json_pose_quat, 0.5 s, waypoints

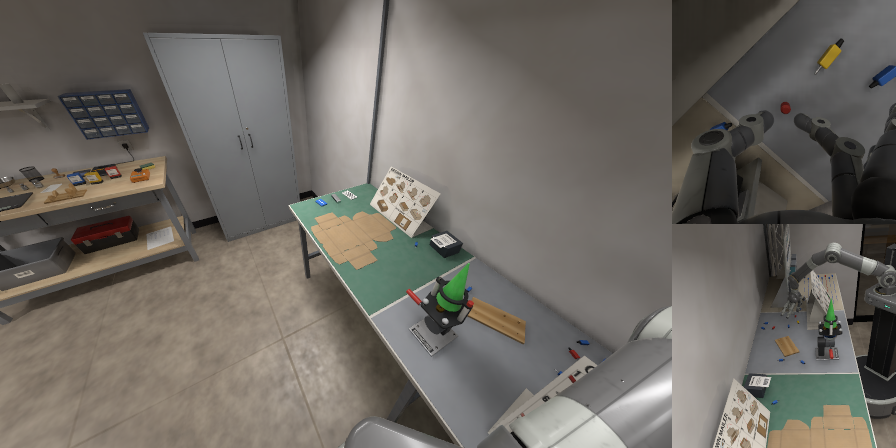R 380 -567 54, 4 1 -100, 99 9 4, 25, tips 0 -25 176, 30 125 157, 0 23 178, -30 125 157. Base. Camera 23 180 904, 75 22 -62, 28 -96 0
{"arm": {"position": [0.380, -0.567, 0.054], "rotation": [0.011, 0.674, 0.739, 0.017], "gripper": 0.025, "thumb": [0.000, -0.025, 0.176], "index": [0.030, 0.125, 0.157], "middle": [0.000, 0.023, 0.178], "ring": [-0.030, 0.125, 0.157]}, "base": [0.000, 0.000, 0.000]}

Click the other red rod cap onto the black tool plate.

{"arm": {"position": [0.384, -0.566, 0.043], "rotation": [0.014, 0.673, 0.739, 0.015], "thumb": [0.000, -0.025, 0.175], "middle": [0.000, 0.024, 0.177], "ring": [-0.030, 0.124, 0.156]}}
